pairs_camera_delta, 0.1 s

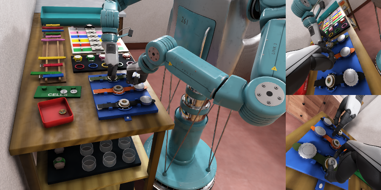R -123 -75 905, -12 75 65, 10 66 -74, 16, tips 17 25 106, 17 68 108, 7 44 63. L -25 -17 788, -9 82 56, 66 47 -58, 0, tips 33 -78 94, 29 -110 121, 5 -40 64. Base. Camera 1297, 11 -81 -57

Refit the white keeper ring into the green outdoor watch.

R: position x=-1 y=-1 z=+5 rotation rx=-1.5 ry=+0.0 rz=-0.3 grip=-15 thumb thumb_x=+1 thumb_y=+4 thumb_z=-2 index index_x=+1 index_y=-7 index_z=-3 middle middle_x=+0 middle_y=+0 middle_z=+0 | L: position x=+0 y=+0 z=+0 thumb thumb_x=+0 thumb_y=+0 thumb_z=+0 index index_x=+0 index_y=+1 index_z=+0 middle middle_x=+0 middle_y=+0 middle_z=+0
